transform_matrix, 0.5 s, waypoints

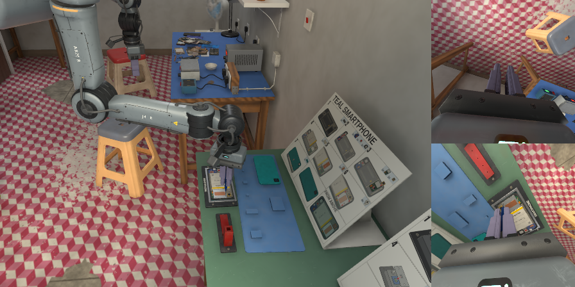R 206 -552 88, 0 0 -100, -26 97 0, 7. L 455 70 191, -1 0 -100, 62 79 -1, 15. Base. Camera -405 -906 721, 68 44 -58, 56 -83 3
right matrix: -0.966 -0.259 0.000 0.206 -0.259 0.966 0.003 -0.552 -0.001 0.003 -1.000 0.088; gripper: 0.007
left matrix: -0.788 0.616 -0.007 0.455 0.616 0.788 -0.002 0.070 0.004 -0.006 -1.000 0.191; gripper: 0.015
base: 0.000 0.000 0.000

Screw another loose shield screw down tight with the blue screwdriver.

right matrix: -0.577 -0.816 0.004 0.206 -0.816 0.577 0.003 -0.553 -0.005 -0.001 -1.000 0.088; gripper: 0.000
left matrix: -0.788 0.616 -0.007 0.455 0.616 0.788 -0.002 0.070 0.004 -0.005 -1.000 0.191
